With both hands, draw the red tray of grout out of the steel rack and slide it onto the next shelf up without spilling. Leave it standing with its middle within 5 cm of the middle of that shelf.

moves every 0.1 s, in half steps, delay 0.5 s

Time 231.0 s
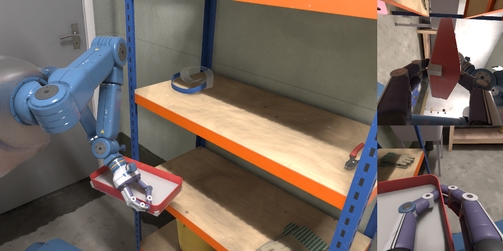C528 R474676443563558448437500423000t500491644i512505646m488504646e434565498 L441680502558504419502400497026t500519642i512476647m488475648e378602526

R497496492 L498480500
R497488492e520492496 L498474500e482538506
R497478492e522482496 L498464500e482528506
R497466492e522470496 L498452500e482518506
R497458492e522462496 L498444500e482508506
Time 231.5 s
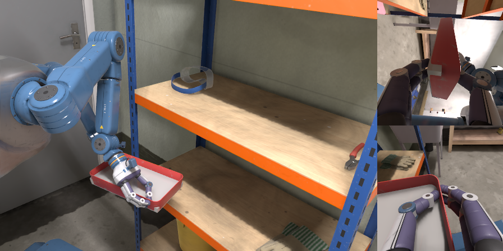C528 R474674443563558448437500423000t500491644i512505646m488504647e434564498 L441678502558504419502400497026t500519641i512475647m488475648e378601526

R497448492e520452494 L498434498e484498505
R497442492e517444492 L496426498e486490505
R497444492e517446492 L496428498e486492505
R497450492e520454494 L498436500e485500507
R497458492e524462496 L498444500e483510508
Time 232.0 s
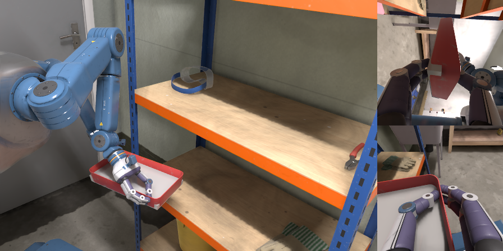C528 R474669443563558448437500423000t500491644i512505646m488504646e433558498 L441673502558504419502400497026t500519641i512475647m488475648e378594526

R497458492e524462496 L498444500e483510508
R497456492e524458496 L498442500e483506508
R497456492e524460496 L498442498e483508508
R497456490e524458496 L496442498e483508508
R497456492e524460496 L496442498e483508508
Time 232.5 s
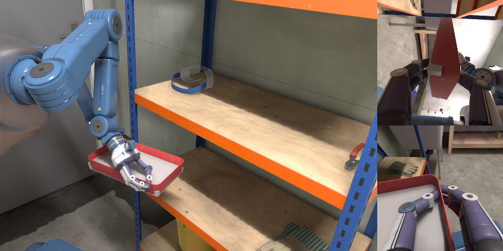C528 R474656443563558448437500423000t500491644i512505646m488504646e432545497 L441659502558504419502400497026t500519641i512475647m488475648e379581526

R497456492e524460496 L498442500e483508508
R497456492e524458496 L498440500e483506508
R495458490e524462496 L498444498e481510508
R495456490e524458496 L496442498e481508508
R497454492e526456496 L496438500e481506508
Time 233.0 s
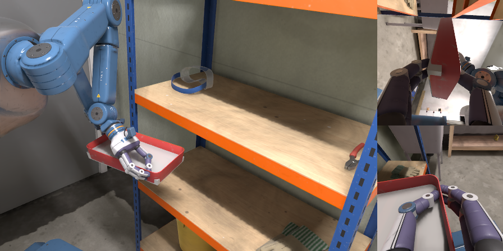C528 R474645443563558448437500423000t500491644i512505646m488504647e432534497 L441648502558504419502400497026t500519641i512475647m488475648e379570525

R497454492e526456496 L498438500e481506508
R497452492e526454494 L498438498e483504508
R497452490e524454494 L498438498e483506508
R497458490e524458494 L496442498e481510508
R495462492e526464496 L498448498e481516508
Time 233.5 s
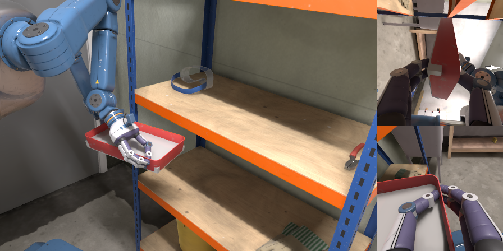C528 R474633443563558448437500423000t500491644i512505646m488504647e432523497 L441637502558504419502400497026t500519641i512475647m488475648e379558525

R495472492e532474497 L498458500e477528508
R497484492 L498468500
L496480498
hold
hold
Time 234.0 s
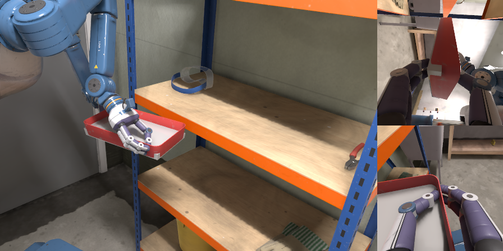C528 R474621443563558448437500423000t500491644i512505646m488504647e432512498 L441625502558504419502400497026t500519641i512475647m488475648e379547525

hold
R495492490 L496476498
R497486492 L498472498
R497478492 L498464500
R497470492 L498456500
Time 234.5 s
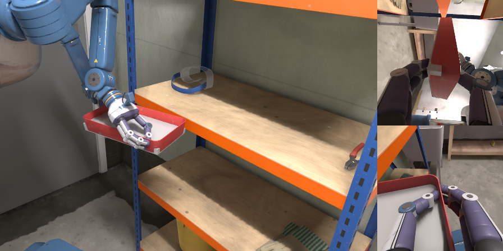C528 R474619443563558448437500423000t500491644i512505646m488504647e433510498 L441623502558504419502400497026t500519641i512475647m488475648e379545526

R495460490 L498448498
R497454492 L498444500
R502456496500498498500 L498444502489498491500
R508460503500494498500 L501448506489496491500
R517466513500492500500 L503454512491492491500
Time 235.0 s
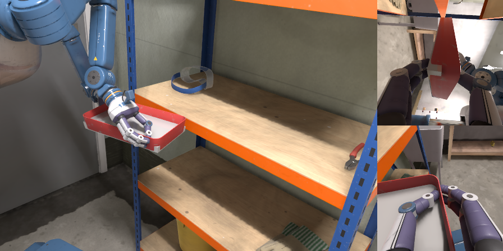C528 R474616443563558448437500423000t500491644i512505646m488504647e431506497 L441619502558504419502400497026t500519641i512475647m488475648e380542525

R526474522500490500500 L503462516491488491500
R535482529500486498500 L506470520491486491500
R541488537500482498500 L510476523491484491500
R548494544500480498500 L510480527491480491500
R551496550500480498500 L512484527491478491500
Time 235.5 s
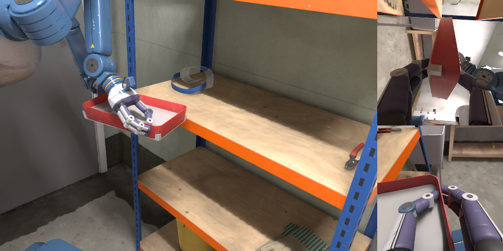C528 R476606445565558450439500421000t500491644i512505646m488504647e427494492 L441611503560504420502400497026t500518641i512476647m488475648e381532524

R553496552502480498500 L512484527491478491500
R553496554502478498500 L512484527491478491500
R553496554500478498500 L514482525493478491500
R551496554500478498500 L514484525493478489500
R549494552500480498500 L516484523493480489500
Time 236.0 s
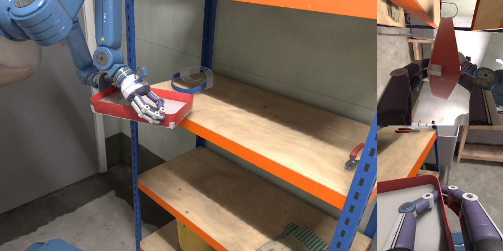C528 R488604458571558460452499412000t500491644i512505646m488504647e442489485 L445608510572504431502400497026t500518641i512476647m488475648e381529524

R549494552502480498500 L516484521493480489500
R544500548502480498500 L514488519493482489500
R540506541500482498500 L511494515495482488500
R531512531500486498500 L509500511495486488500
R522516524502490498500 L507504509495490488500
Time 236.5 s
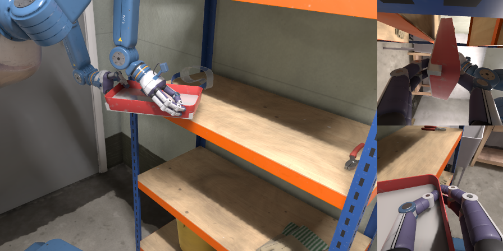C528 R500604472577558473468499405000t500491644i512505646m488504647e455488478 L449608516583503444503400498026t500518641i512475647m488475648e381529524

R515518515502494498500 L503510506495492488500
R508516505500496498500 L500512504
R504510500 L498506500
R502504496 L496500498495498488500
R501504494 L496500496
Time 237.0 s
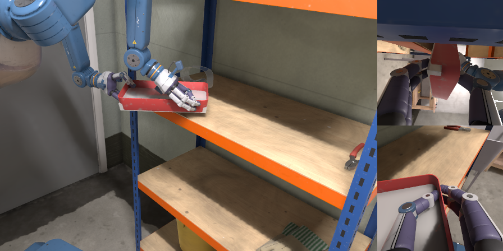C528 R511607486580558486483500402000t500491644i512505646m488504647e462492476 L454611521590504456503400498026t500518641i512476647m488475648e381531524

hold
hold
hold
L498498498t500482494i500525491m500526490
Lt500501502i500504498m500505498
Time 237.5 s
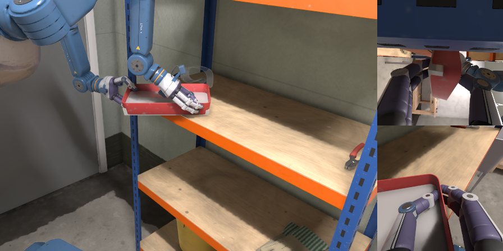C528 R512609487581557488485500401000t500491644i512505646m488504647e463495478 L454615522591503459502400497026t500520641i512478647m488477647e381535525

L498494500t500525504i500478500m500479500
L500492500t500530503i500469500m500472500
L500490498t500531500i500469499m500469499
L499488494t500516500i500483499m500483499
L499488492t500505500i500494499m500493499
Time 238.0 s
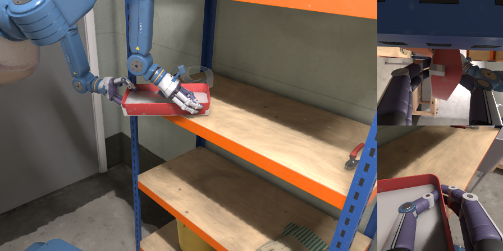C528 R512609487581557488485500401000t500491644i512505646m488504647e463495478 L454615522591503459502400497028t500523643i512478647m488477647e381536525

Lt500499500
hold
L496496496
L486496501
R501500494 L476496504
